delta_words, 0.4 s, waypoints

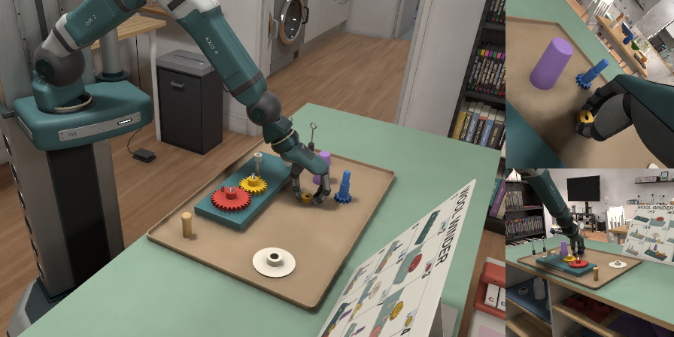R 155 620 913, 1 100 0, 95 -1 -32, 21, tips 15 26 125, 21 62 125, 4 63 125. Camera 640, 2 52 86, 100 -4 0

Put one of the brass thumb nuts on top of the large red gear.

R left 5 up 14 near 1 tipaway 0 close 16t501511498i499493498m500498499
